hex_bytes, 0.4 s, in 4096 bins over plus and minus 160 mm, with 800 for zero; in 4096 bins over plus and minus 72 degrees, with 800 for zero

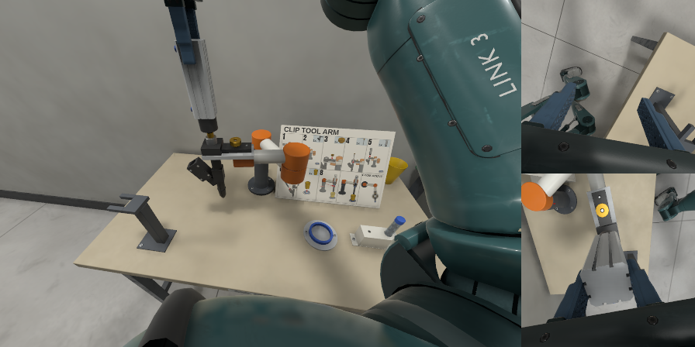R -126 43 388, 0 100 0, 3 0 -100, 45. L -473 271 70, 0 100 0, -5 0 100, 78. Base. Head -22 41. Camera 566, 0 65 76, 100 0 0

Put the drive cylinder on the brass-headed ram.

8108188DB8017FF7C3AE98008008008008008004AC800800800800800
